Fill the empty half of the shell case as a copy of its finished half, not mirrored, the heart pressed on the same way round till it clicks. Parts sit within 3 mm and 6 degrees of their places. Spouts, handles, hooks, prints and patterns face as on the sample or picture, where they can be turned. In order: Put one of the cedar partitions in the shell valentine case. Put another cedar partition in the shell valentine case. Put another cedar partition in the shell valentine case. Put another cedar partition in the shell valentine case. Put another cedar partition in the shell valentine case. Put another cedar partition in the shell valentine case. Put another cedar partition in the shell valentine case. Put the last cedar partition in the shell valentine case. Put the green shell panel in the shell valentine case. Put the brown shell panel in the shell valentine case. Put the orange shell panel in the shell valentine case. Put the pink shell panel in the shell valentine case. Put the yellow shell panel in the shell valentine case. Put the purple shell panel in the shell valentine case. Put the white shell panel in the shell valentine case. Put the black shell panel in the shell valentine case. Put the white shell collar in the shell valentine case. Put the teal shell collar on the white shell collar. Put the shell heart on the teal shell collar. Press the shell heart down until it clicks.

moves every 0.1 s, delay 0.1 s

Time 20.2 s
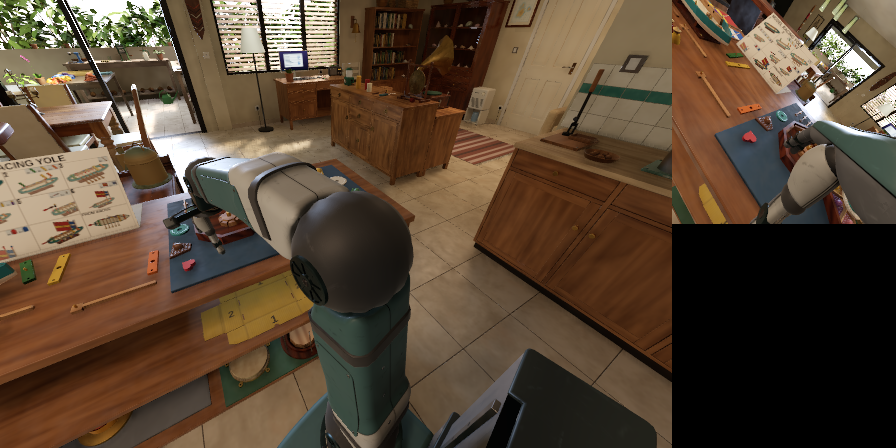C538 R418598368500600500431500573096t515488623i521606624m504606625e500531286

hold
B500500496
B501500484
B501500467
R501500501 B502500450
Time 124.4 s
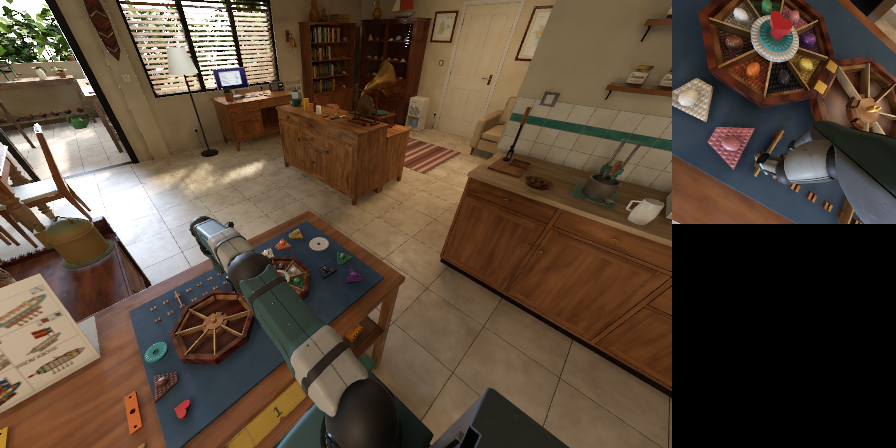C538 R385676419462573557538568438000t551545617i520545620m505540564e450601341

R501507500
R501513499
R501517499
R501519499
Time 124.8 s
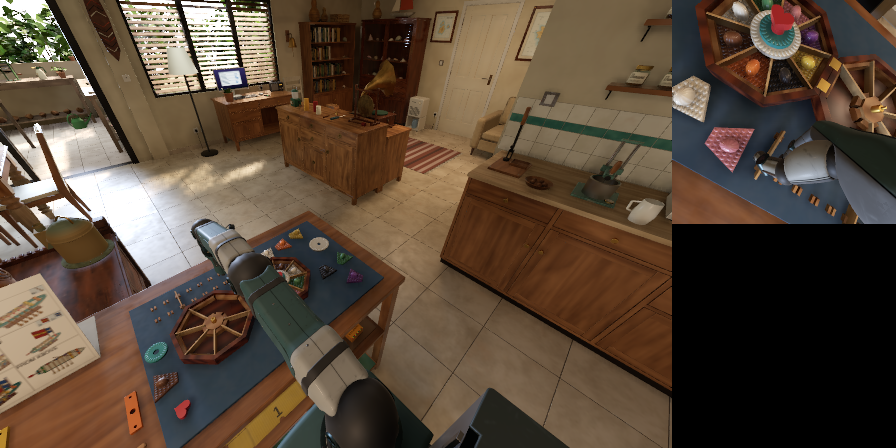C538 R385680419462573557538568438000t551544617i520545620m505540564e450602341

R501518500
R500514500
R500511500
R501507501
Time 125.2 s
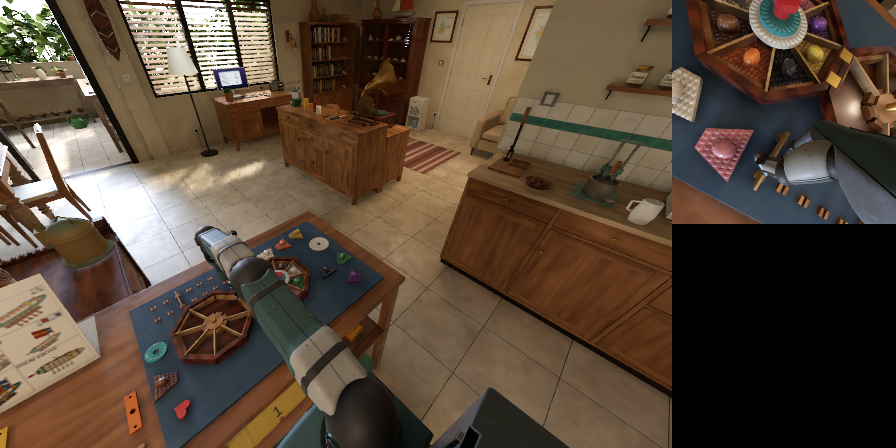C538 R386687418462573557538568437000t551544617i520545620m505540564e449606341

R502505502
R503502503
R503501503
hold
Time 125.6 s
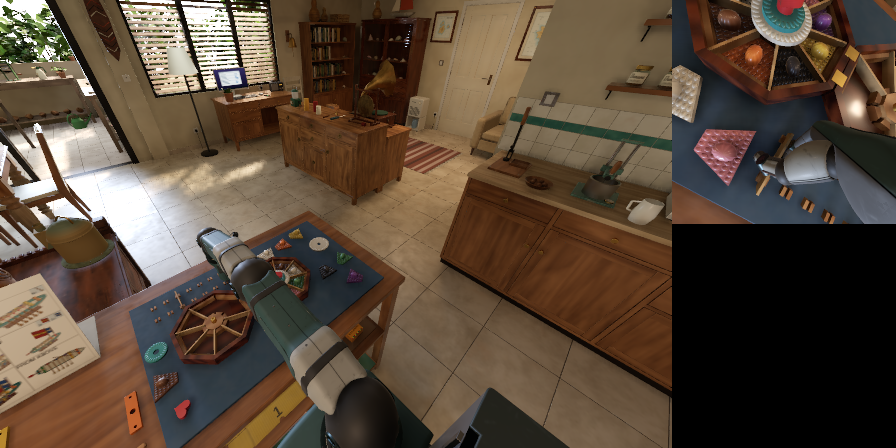C538 R386688419462573557538568438000t551544617i520545620m505540564e450608342

R501500500
hold
hold
Rt495503500
hold
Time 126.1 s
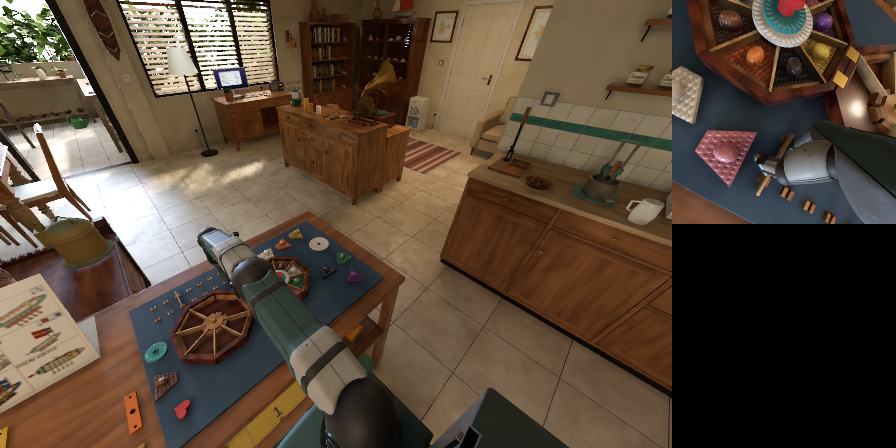C538 R387688419462573557538568438000t551544617i520545620m505540564e450608342

hold
Rt495503500
Rt495502500
Rt495502500
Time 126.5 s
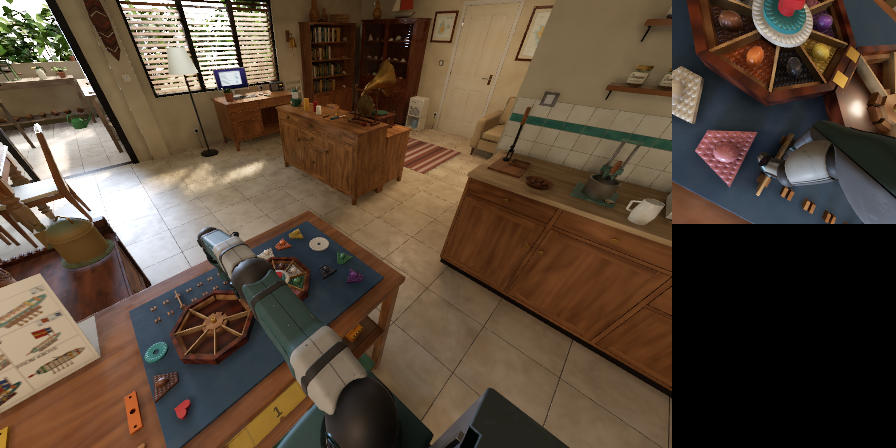C538 R387688419462573557538568438000t546547618i520545620m505540564e450608342

Rt495503500
Rt496503500
Rt496503500i500501501
Rt496504499
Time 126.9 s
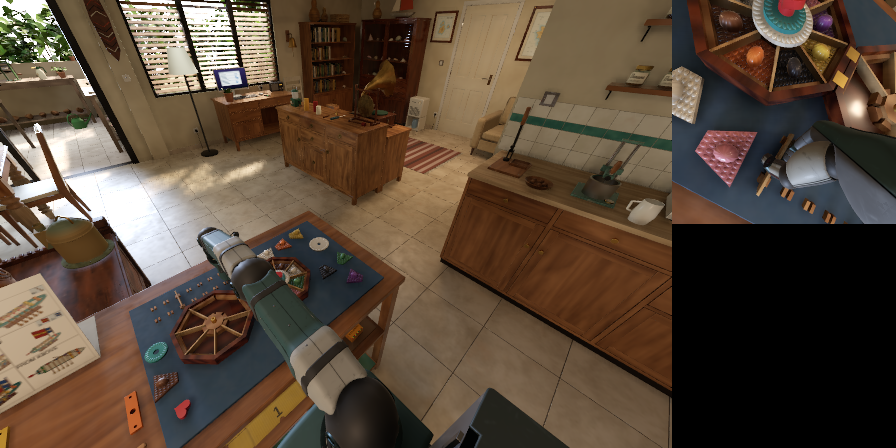C538 R387688419462573557538568438000t540550618i520545620m505540564e450608342

Rt496504499
Rt497504499
Ri500500499
hold
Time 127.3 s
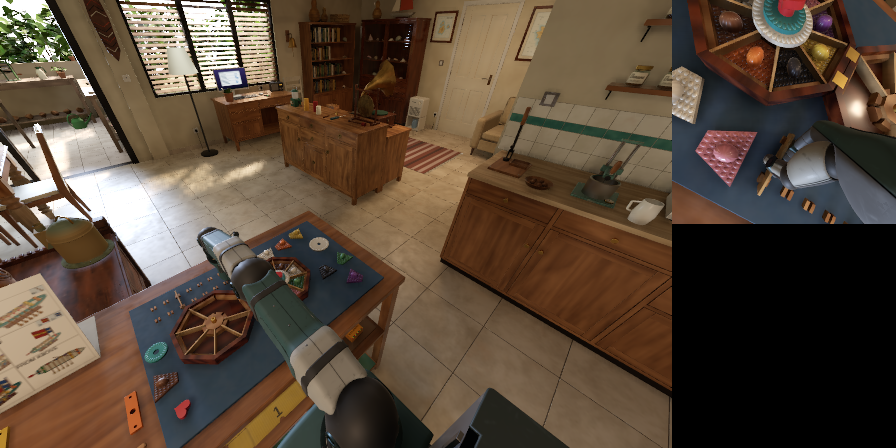C538 R387688419462573557538568438000t538551618i520546620m505540564e450607342

R500499500
R500498500
R500497500
R501495500
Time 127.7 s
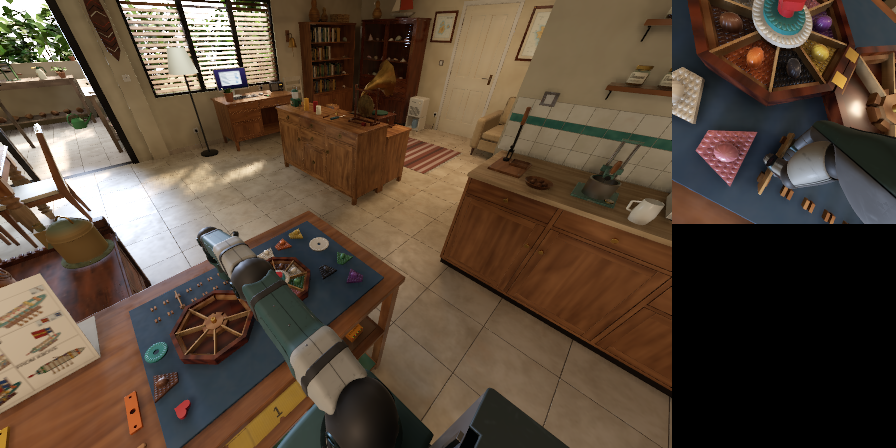C538 R387688419462573557538568438000t538552618i520547620m505540564e450607342

R501493500
R500489501
R500486501
R500485500
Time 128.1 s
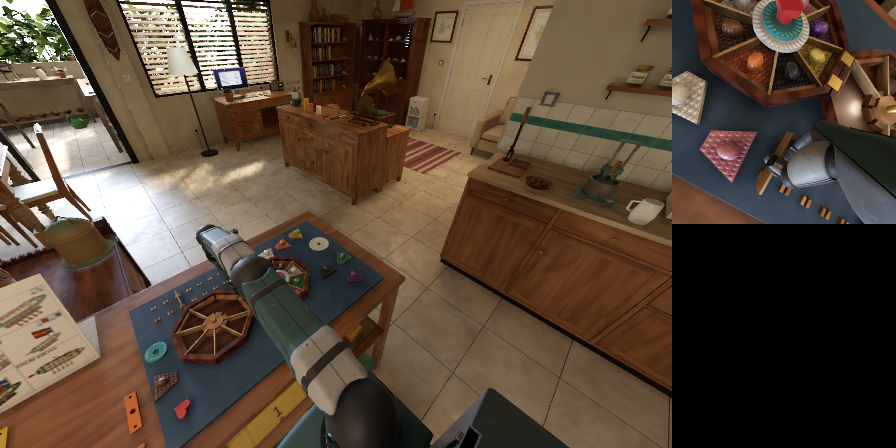C538 R387684420462573557538568438000t538552618i520547620m505540564e450605342

R500488499
R500493500
hold
R500500500
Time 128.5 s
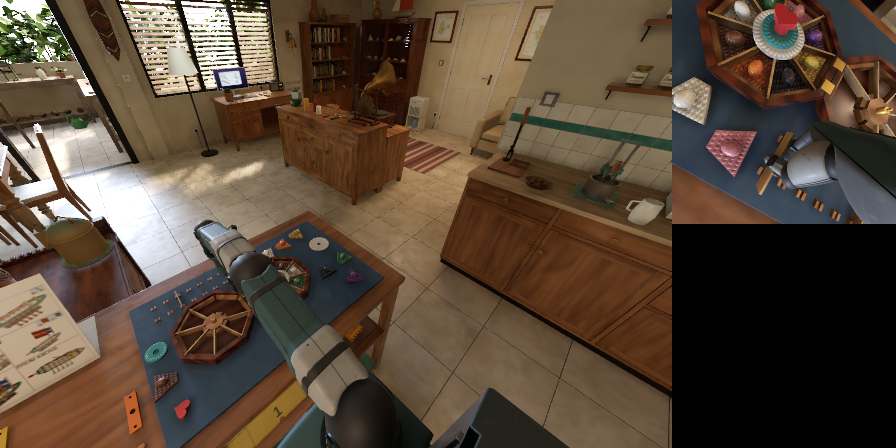C538 R387680419462573557538568438000t538552618i520547620m505540564e450602341

hold
R500499500
R500497500
R500492500500501500500
R501482499500502500500
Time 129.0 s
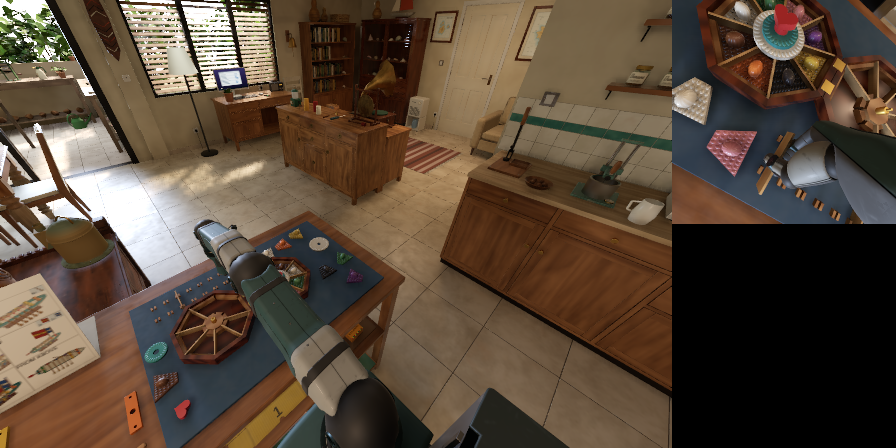C538 R387680419462573557538568438000t538552618i520547620m505540564e450602341

R502474496500504500500
R505474488500512502500
R509479479499521503500
R514488468499530505500
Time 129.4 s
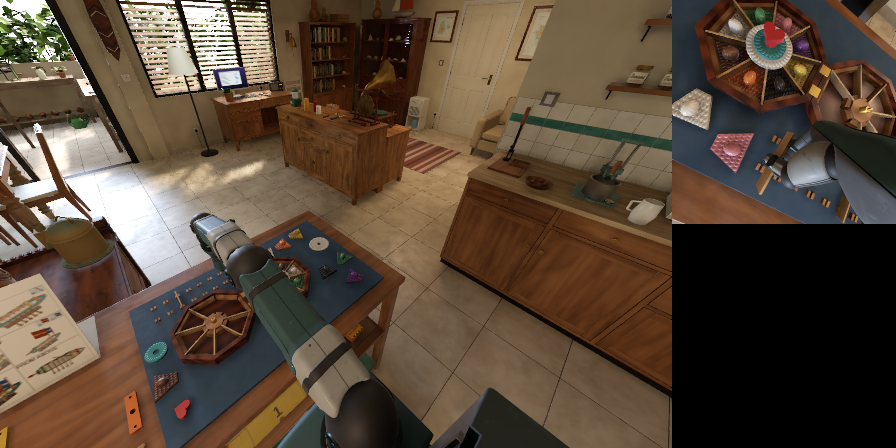C538 R388671417466573560532569435000t538552618i520547620m505540564e451593339

R517495460498537506500
R517500454497541507500
R517502453497542507500
R515503453496540507500
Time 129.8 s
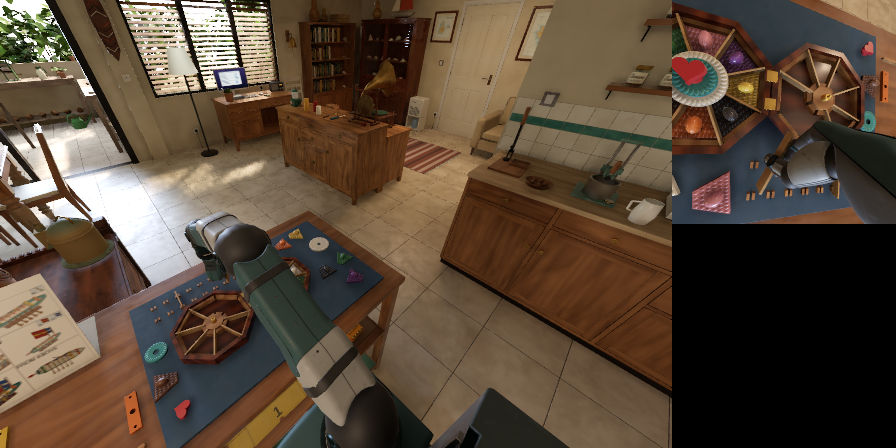C538 R395668403492572569491568428000t538552618i520547620m505540564e454573331

R513502457496536507500
R509502466497528505500
R505503478498518504500
R502507489499509502500
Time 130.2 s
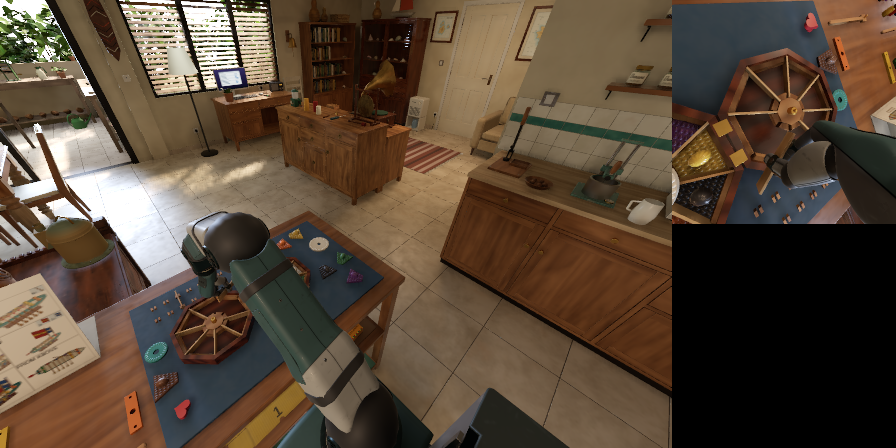C538 R401669386518576563450562439000t538552618i520547620m505540564e457562323

R501510495499503500500
R500509499
R500506500
R500503500500500500500
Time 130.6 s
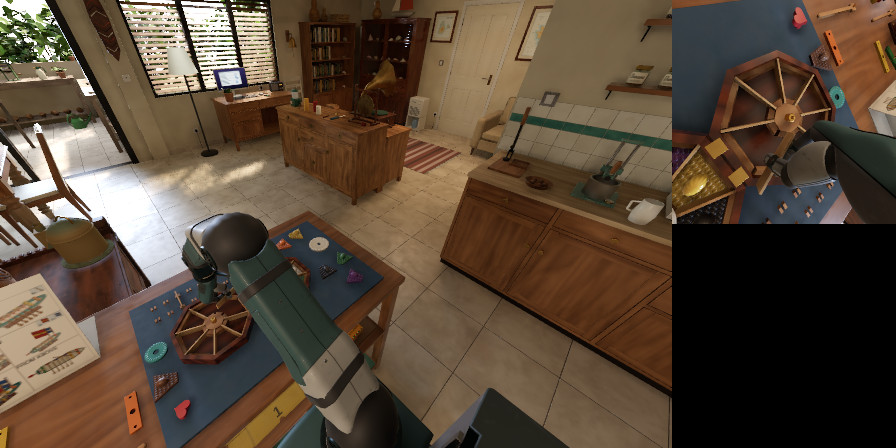C538 R402672383522577560445561443000t538552618i520547620m505540564e457562323

hold
hold
hold
R500504499
R499508498
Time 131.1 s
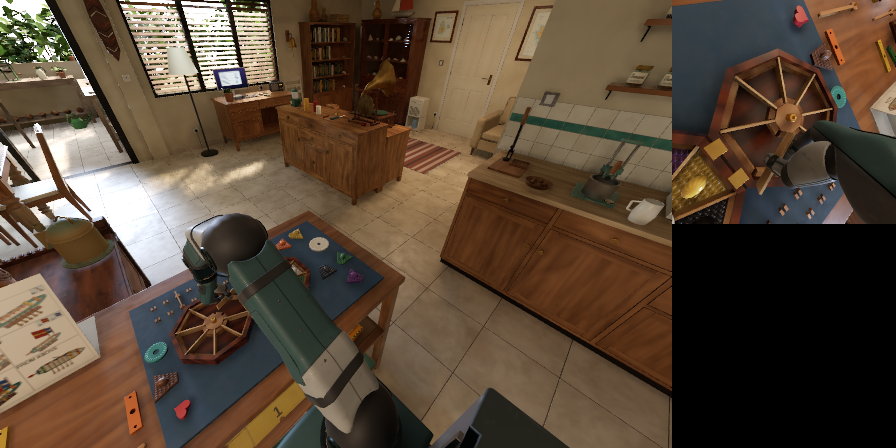C538 R402673383522577560445561443000t538552618i520547620m505540564e457562323

R499512498
R500512499
R501511499
R500508500
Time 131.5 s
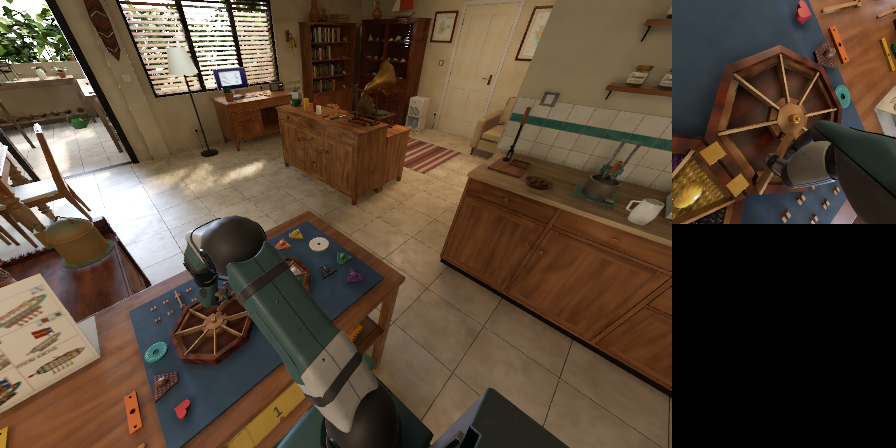C538 R402677382522577560445561443000t538552618i520547620m505540564e456564324

R500504501
R501502502
R502501502
R501502502
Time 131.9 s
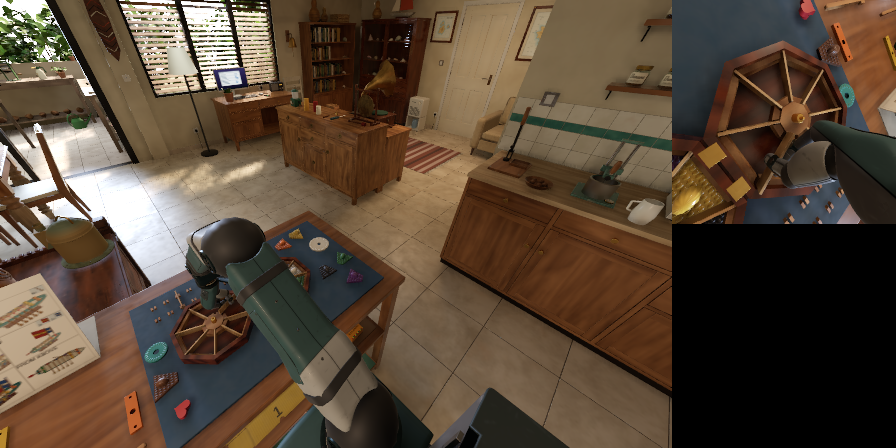C538 R402680382522577560445561443000t538552618i520547620m505540564e455565324

R500503501
R500504501
R500505500
R500506500
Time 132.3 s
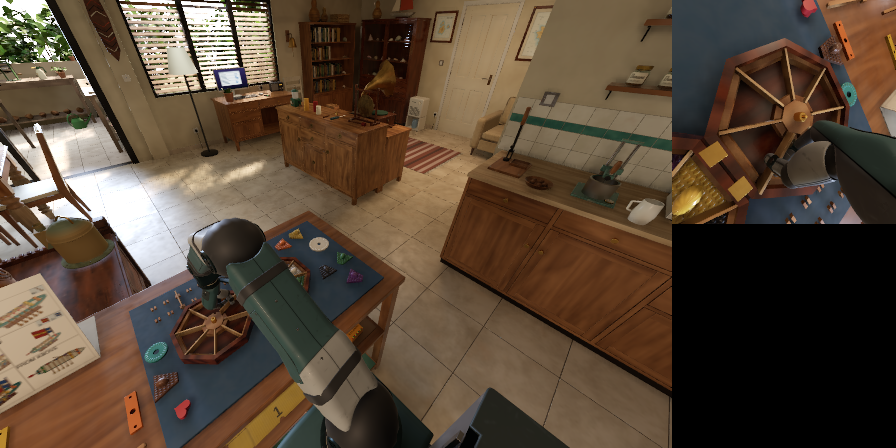C538 R402681383522577560445561443000t538552618i520547620m505540564e455566325

R500507499
R499508499
R499507499
R500505500
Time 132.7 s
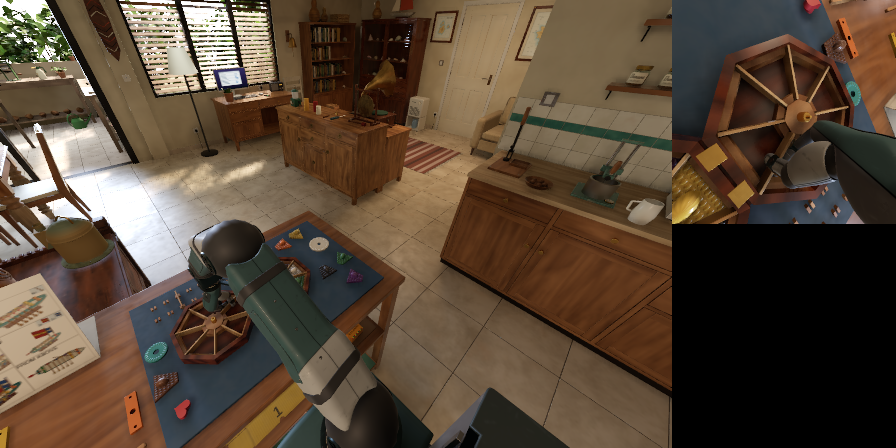C538 R402684383522577560445561443000t538552618i520547620m505540564e454568325

hold
hold
hold
Rt485498502
Rt484496502
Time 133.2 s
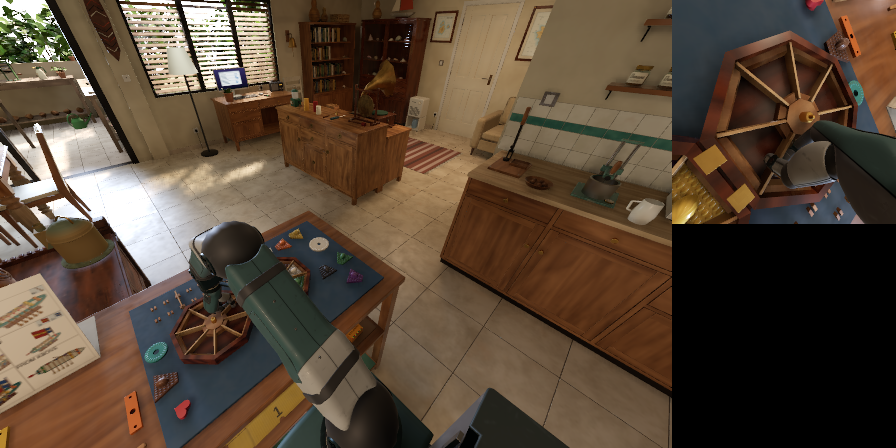C538 R402685383522577560445561443000t538552618i520547620m505540564e453568326

Rt485495502
Rt486495502
Rt486496503
Rt486497504
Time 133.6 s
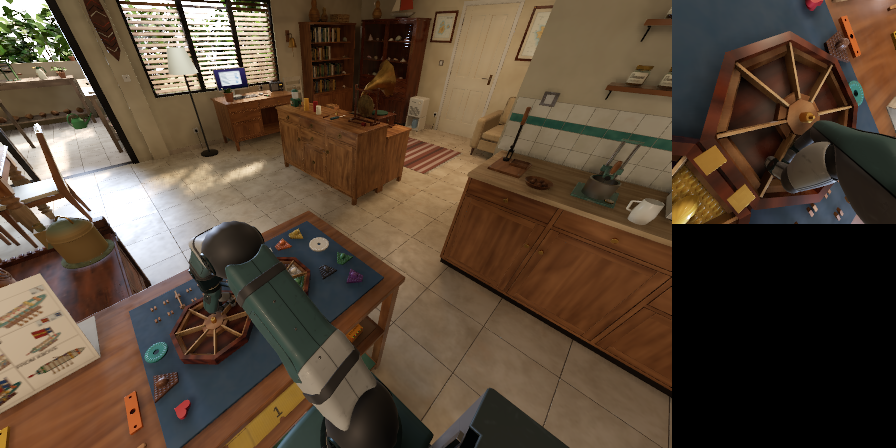C538 R402685382522577560445561443000t535549618i520546620m505540564e453568326

Rt497496503i501499500
Rt516488501i501498500
Rt516482501i501497499
Rt515481500i500496499
Rt512498496i499496499
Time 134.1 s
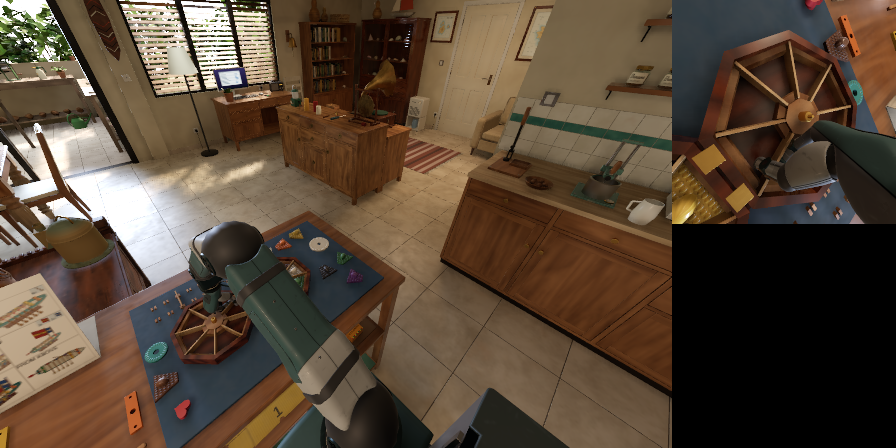C538 R402685383522577560445561443000t546540620i521545620m505540564e454568326

Rt509508494i499497499
Rt505512495i499500499
Rt501509497i499503499
Ri499505500
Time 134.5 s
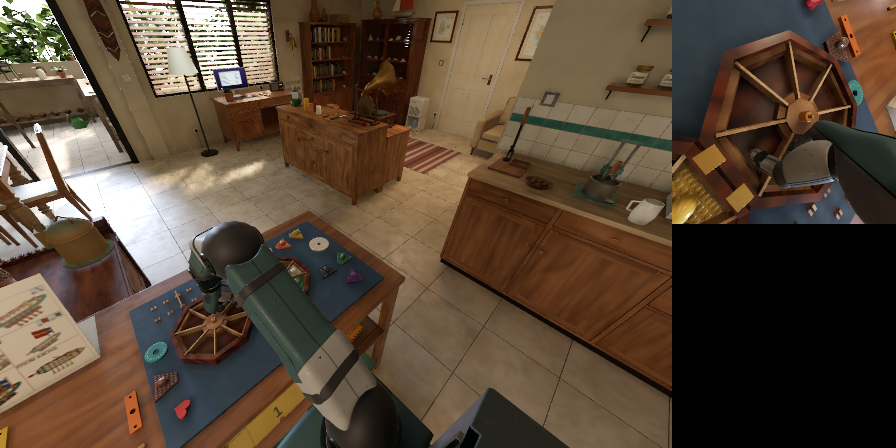C538 R402685383522577560445561443000t558540615i520542619m505540564e453568326

Rt499502500i499507501
Ri501507502
Ri502504503
Ri502498501
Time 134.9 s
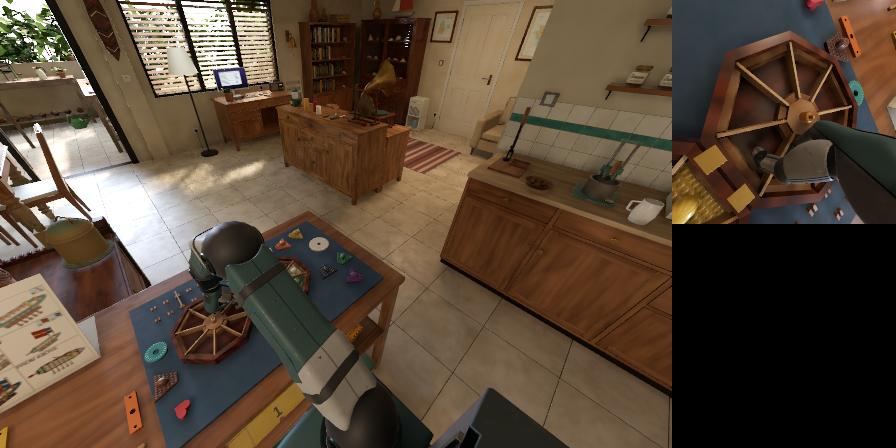C538 R402685383522577560445561443000t557544615i520550620m505540564e453568326

Ri500494500
R499500500i499489497
Ri498487495
R499499501i499487494
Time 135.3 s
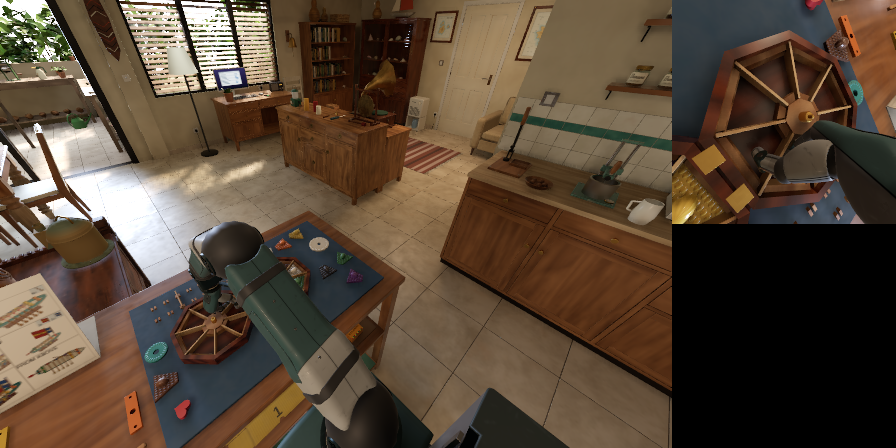C538 R402685383522577560445561443000t557545615i520544620m505540564e453568326

R499496501i499493495
R500493500i500501498
R499492500t498500501i500508502
R499491500500499500500t496500502i501509504
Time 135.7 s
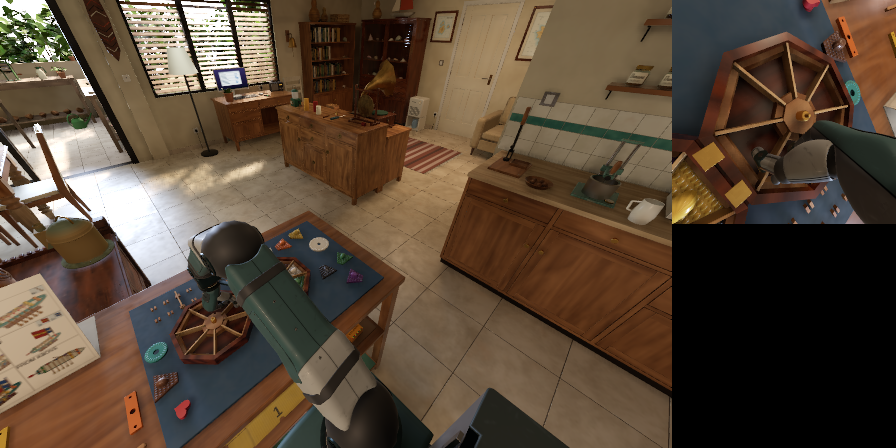C538 R401683383522577560445561443000t557545615i520536615m505540564e453568326

R495484501501496500500t495500502i501507504
R488476501501491499500t496501502
R470476502503480498500
R453483504504468496500
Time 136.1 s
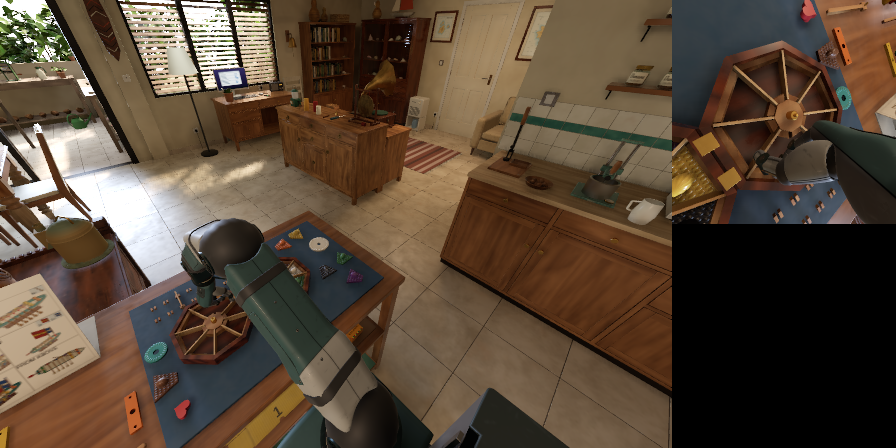C538 R399677383519576562449562440000t552545617i521545619m505540564e454565324

R436491504506457495500
R428496503507452495500
R426498501508451495500
R430499500507455496500
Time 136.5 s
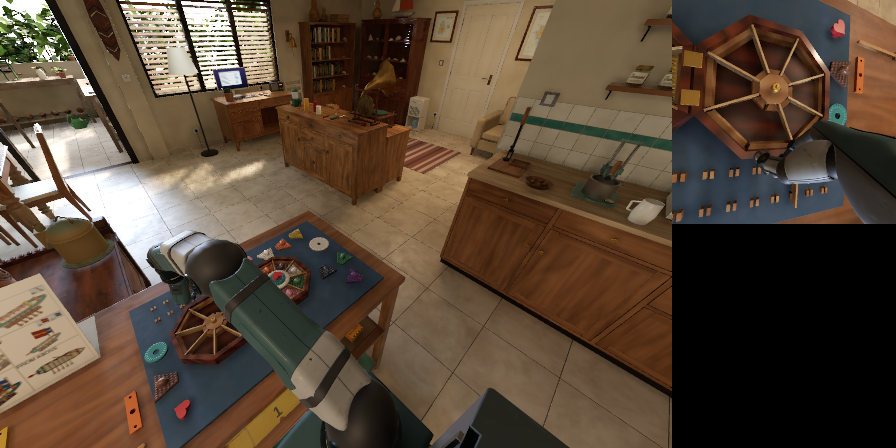C538 R370672385481570569497569428000t551545617i521545619m505540564e445576323

R446499500506465497500
R464501499504477499500
R482504500503488500500
R493509500
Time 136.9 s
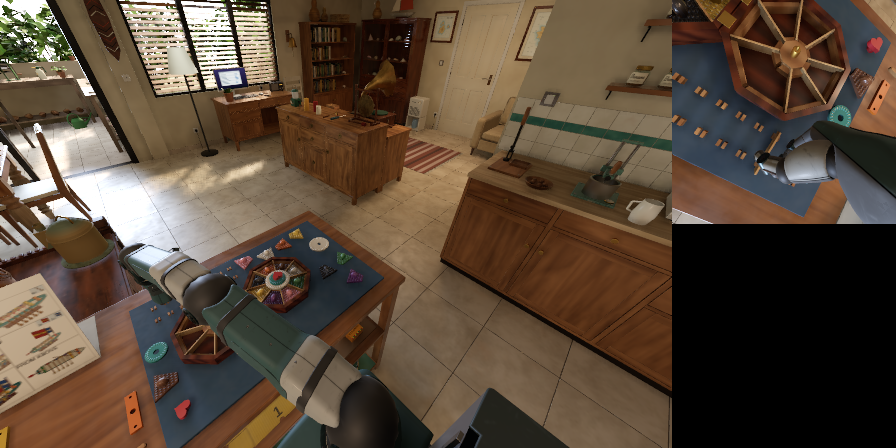C538 R349672384456568559531573439000t551546617i521545619m505540564e436599323

R498510501
R499508501
hold
hold
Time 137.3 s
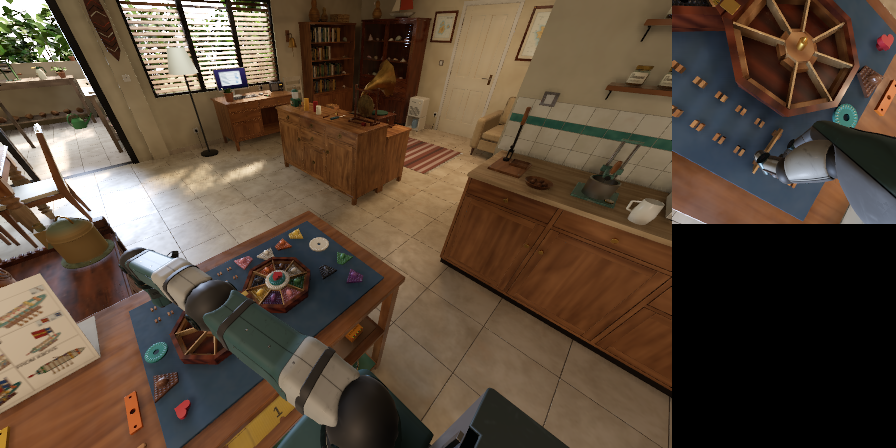C538 R348676384454567559531574440000t551546617i521545619m505540564e435604323

hold
R501503500t500498500
R501507501
R500512502
R500517502
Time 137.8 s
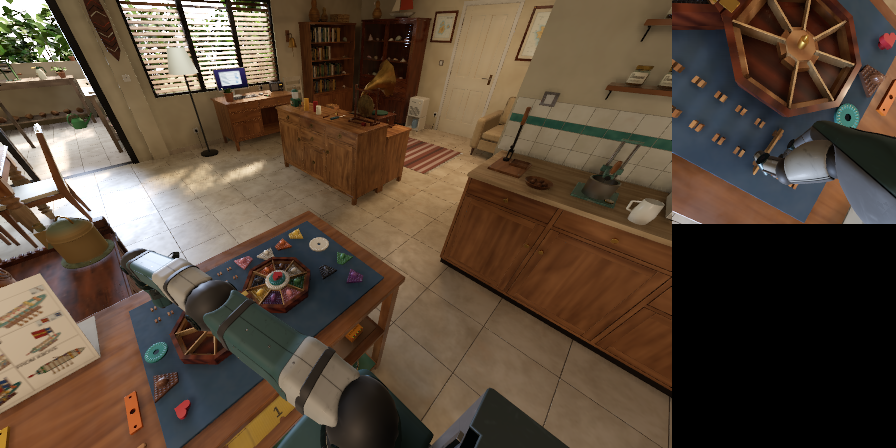C538 R348677385454567559531574440000t551544617i521545619m505540564e435605323

R500519501t500501499
R501518500
R500514500
R500512500t500501499
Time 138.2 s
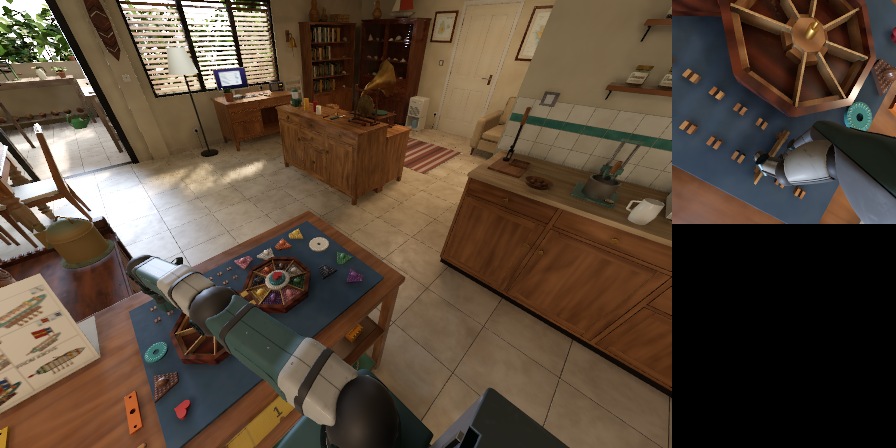C538 R349684385454567559531574440000t551545617i521545619m505540564e434610324

R501508501t500502499
R502504502
R503502502
R503501502
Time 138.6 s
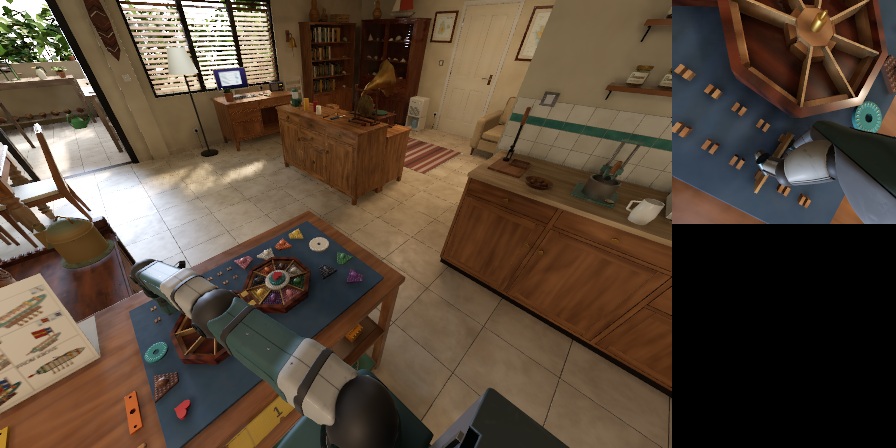C538 R349688385454567559531574440000t551546616i521545619m505540564e434613324

R502500502500501500500
hold
hold
hold
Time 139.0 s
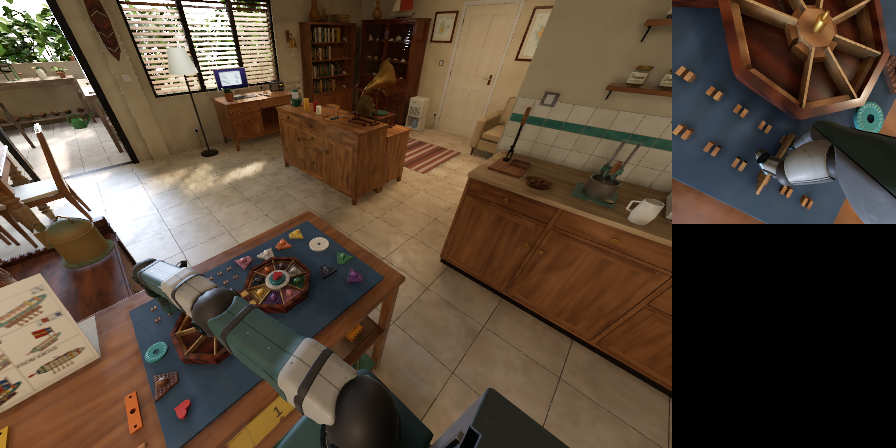C538 R350688386455567559531574440000t551547616i521545619m505540564e435612324

Rt495503500
hold
hold
Rt496502500
Rt496502500
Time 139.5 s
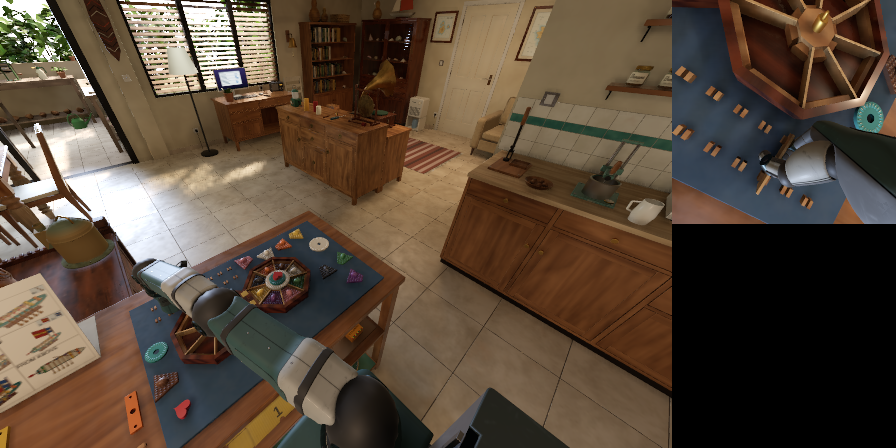C538 R350688386455567559531574440000t546549616i521545619m505540564e435612324

Rt496501500
Rt496501500
Rt496501500
Rt496502500
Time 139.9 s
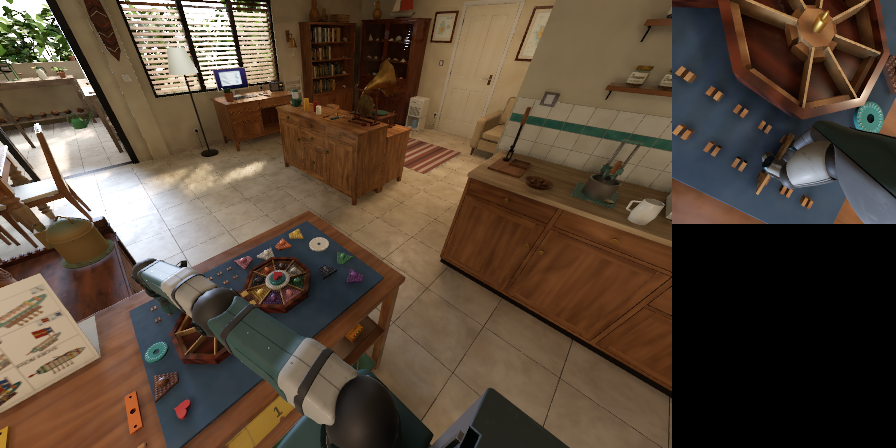C538 R350688386455567559531574440000t542551616i521545619m505540564e435612324

Rt496502500
Rt496502500
Rt496501500
hold
R501499500t496500501
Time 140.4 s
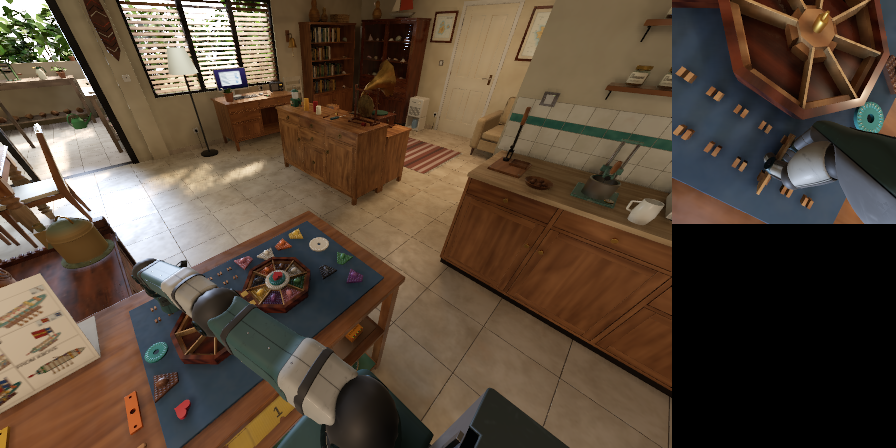C538 R350688386455567559531574440000t539552616i521545619m505540564e435612324

hold
R500497500
R500496501
R500494501
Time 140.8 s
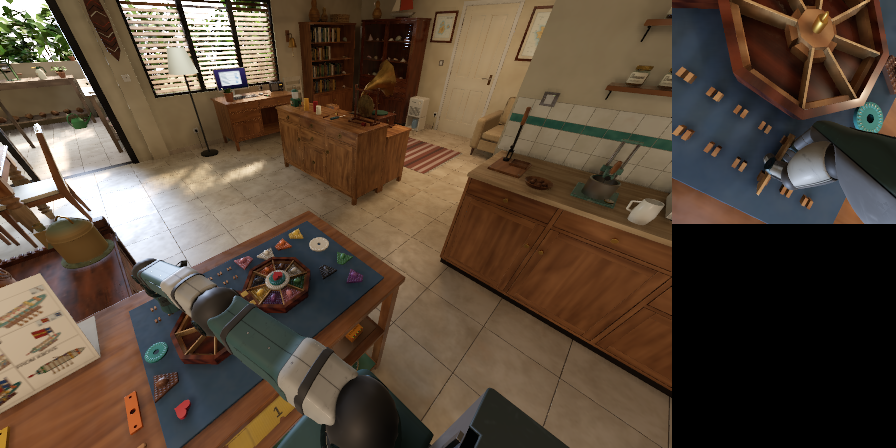C538 R350688386455567559531574440000t539551617i521545619m505540564e435611324

R501493501
R501489500
R501486500
R500486499
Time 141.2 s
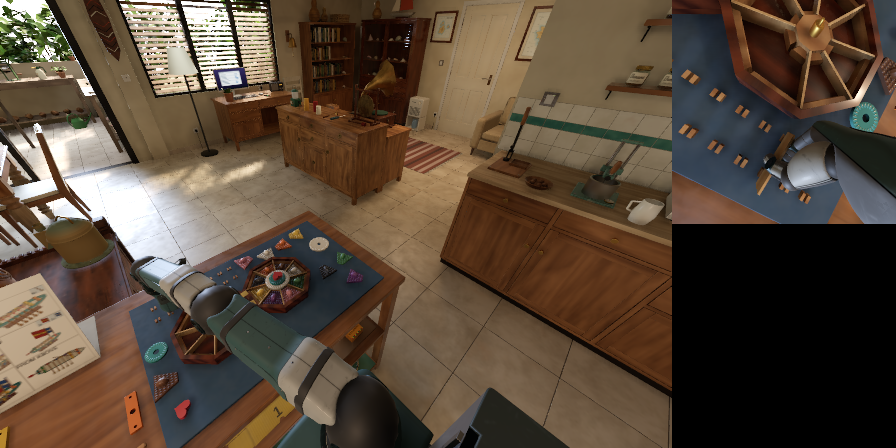C538 R350685386455567559530574440000t538551617i521546620m505540564e435609324

R499488499
R500493499
hold
hold
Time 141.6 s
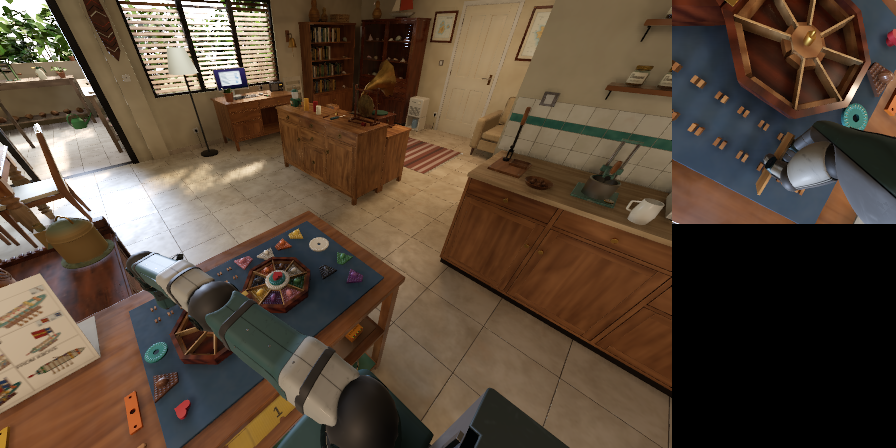C538 R350680386455567559531574440000t538551617i521546620m505540564e435606324

hold
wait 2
R500496501
R501491501
R504480500500501500500
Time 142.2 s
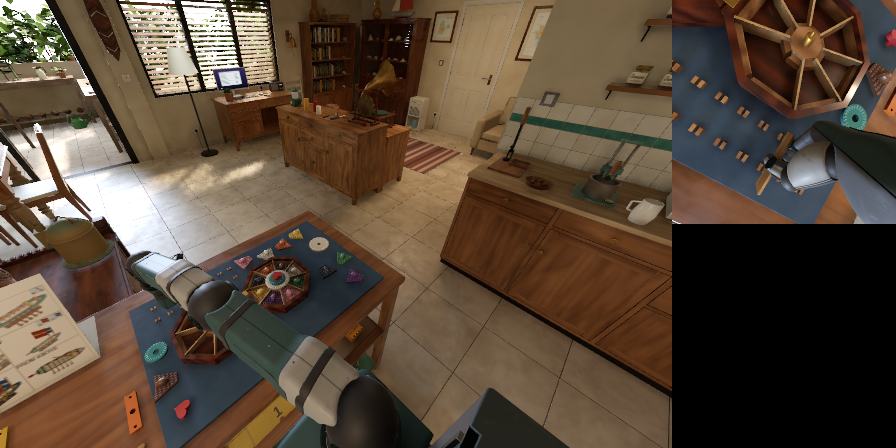C538 R350680386455567559531574440000t538551617i521546620m505540564e435606324

R510472498500503500500
R525473496499508501500
R541482494498512501500
R556491492497517501500
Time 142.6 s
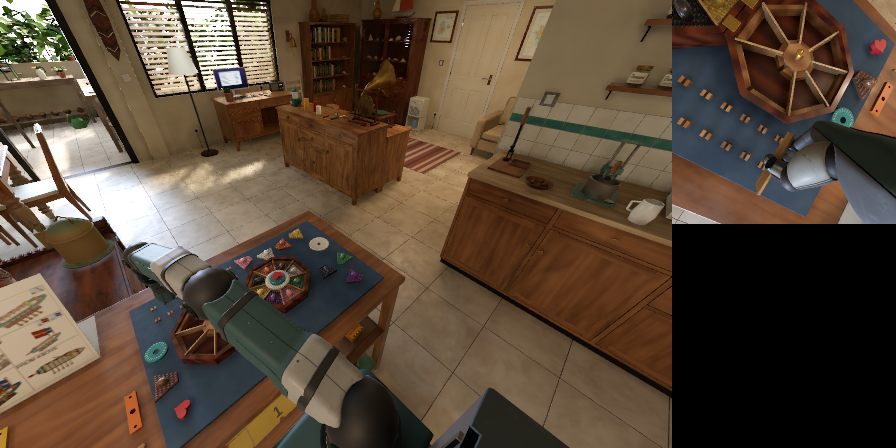C538 R354670385457567561527574438000t538551617i521546620m505540564e438591323

R566497489497521501500
R560501489497519501500
R547503491497514501500
R526509495498509500500
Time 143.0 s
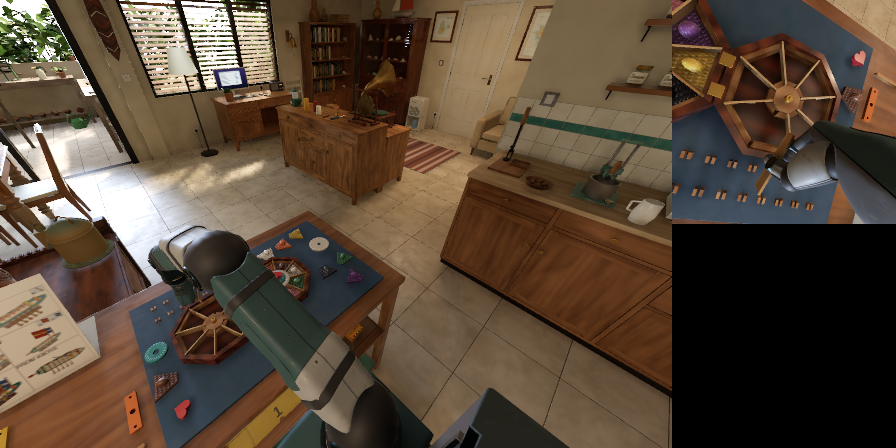C538 R378668382472568568508572431000t538551617i521546620m505540564e450567320

R511514498
R503514500
R501510500
R501505500
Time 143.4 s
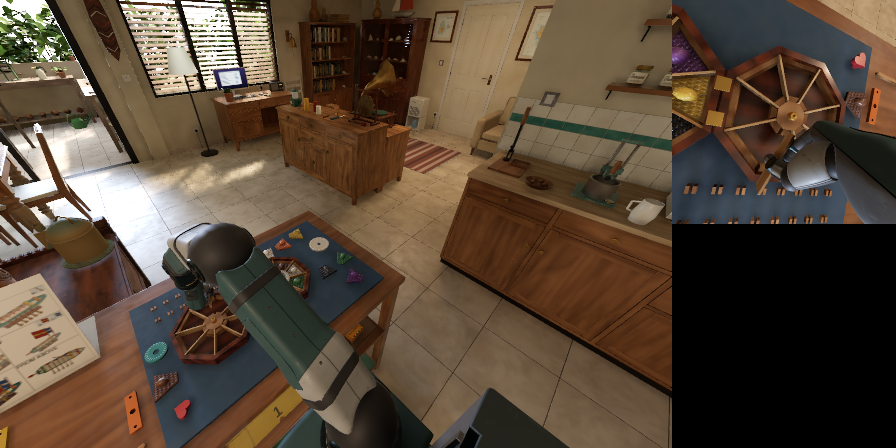C538 R386672380477569569502571430000t538551617i521546620m505540564e452565320

R500502500
hold
hold
R500504499
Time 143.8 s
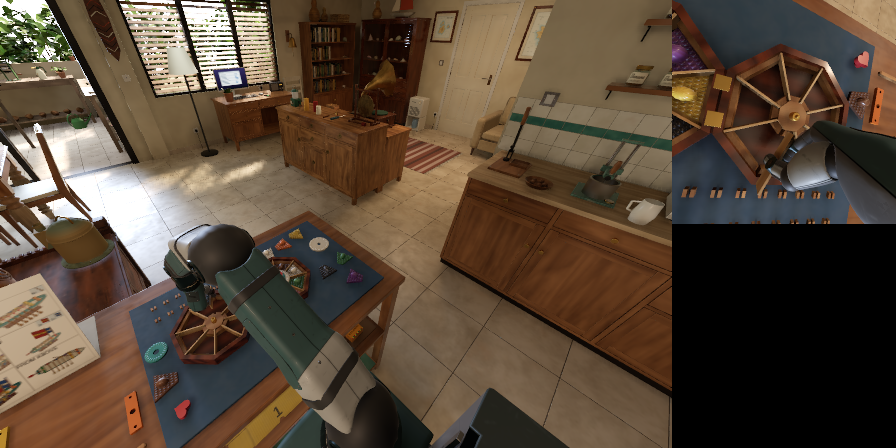C538 R386674380477569569502571430000t538551617i521546620m505540564e451566320

R500509498
R500512498
R500512499
R500510499500499500500
